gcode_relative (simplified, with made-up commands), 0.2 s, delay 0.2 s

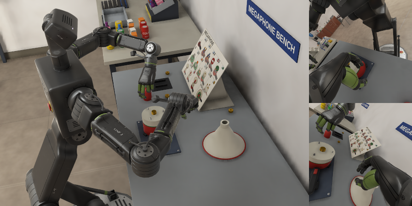R 448 -223 203, 15 15 -98, 70 68 21, 19, tips 15 30 124, 24 64 125, 6 64 125, -10 40 66, -21 39 59. L 397 97 141, -2 0 -100, 73 68 -1, 42, tips 14 -18 124, 24 -75 126, 6 -75 125, -10 -40 66, -21 -39 59. Base. Camera -137 -1291 1163, 31 74 -59, 89 -44 -8

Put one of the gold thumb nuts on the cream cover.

T1 G91 G1 X0.0 Y0.0 Z0.0 A0.0 B0.0 C0.0 S19.7
T2 G91 G1 X39.0 Y20.4 Z-15.3 A-0.2 B0.0 C14.7 S41.9
